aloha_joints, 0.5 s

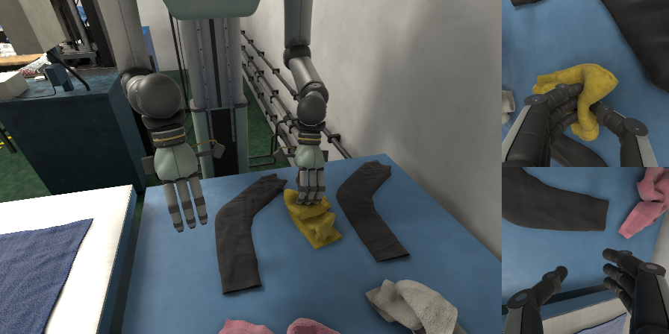R joints 1 2 -14 110 -9 -89 14, 525 -126 981, 37 6 -93, 92 14 37, 50, tips 0 -35 145, 23 32 146, 0 33 147, -23 33 146. L joints -19 9 -7 110 -19 -60 27, 440 170 875, 45 -15 -88, -89 3 -46, 11, tips 0 13 144, 23 -12 145, 0 -16 147, -23 -14 146. Torso joints 935. Base. Camera 898 -68 1378, -77 15 -62, 21 98 -2
[-0.332, 0.158, -0.127, 1.920, -0.328, -1.045, 0.465, 0.09, 0.000, 0.013, 0.144, 0.023, -0.012, 0.145, 0.000, -0.016, 0.147, -0.023, -0.014, 0.146, 0.015, 0.033, -0.245, 1.921, -0.154, -1.547, 0.250, 0.39, 0.000, -0.035, 0.145, 0.023, 0.032, 0.146, 0.000, 0.033, 0.147, -0.023, 0.033, 0.146, 0.935, 0.000, 0.000, 0.000]

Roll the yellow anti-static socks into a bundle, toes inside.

[-0.151, 0.004, -0.049, 1.838, -0.452, -1.463, 0.503, 0.00, 0.000, 0.004, 0.140, 0.023, -0.008, 0.144, 0.000, -0.007, 0.144, -0.023, -0.009, 0.144, 0.015, 0.034, -0.246, 1.923, -0.154, -1.548, 0.251, 0.40, 0.000, -0.035, 0.145, 0.023, 0.033, 0.146, 0.000, 0.033, 0.146, -0.023, 0.033, 0.146, 0.935, 0.000, 0.000, 0.000]
